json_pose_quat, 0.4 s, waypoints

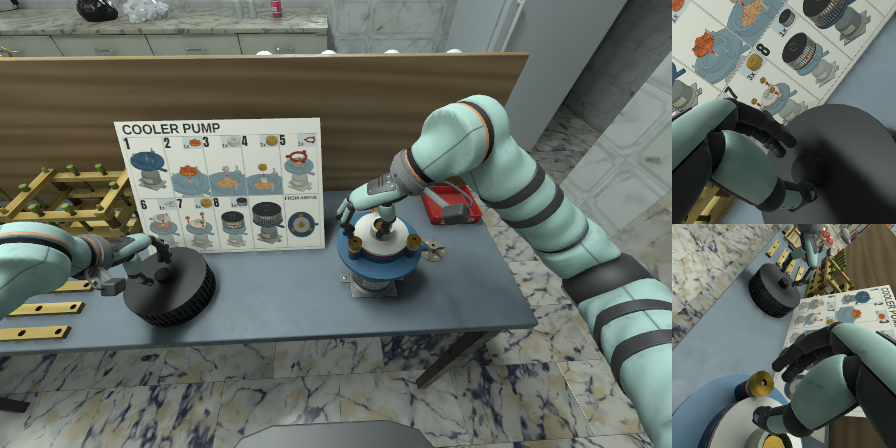R 429 -64 205, 0 -1 -100, 19 98 -1, 34, tips 12 16 104, 20 63 105, 5 63 105. L 437 327 99, 0 -1 -100, -99 16 0, 36, tips 13 -15 105, 20 -63 106, 5 -63 105. Base. Head -2 41. Camera 149 -2 552, 65 -3 -76, -4 -100 1
{"right": {"position": [0.429, -0.064, 0.205], "rotation": [0.000, -0.094, -0.996, 0.004], "gripper": 0.034, "thumb": [0.012, 0.016, 0.104], "index": [0.020, 0.063, 0.105], "middle": [0.005, 0.063, 0.105]}, "left": {"position": [0.437, 0.327, 0.099], "rotation": [0.003, 0.646, -0.763, 0.001], "gripper": 0.036, "thumb": [0.013, -0.015, 0.105], "index": [0.020, -0.063, 0.106], "middle": [0.005, -0.063, 0.105]}, "base": [0.000, 0.000, 0.000], "head": [-0.041, 0.717]}

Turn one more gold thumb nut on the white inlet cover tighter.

{"right": {"position": [0.431, -0.121, 0.209], "rotation": [0.002, 0.272, -0.962, 0.002], "middle": [0.005, 0.063, 0.106]}, "left": {"middle": [0.005, -0.064, 0.105]}}
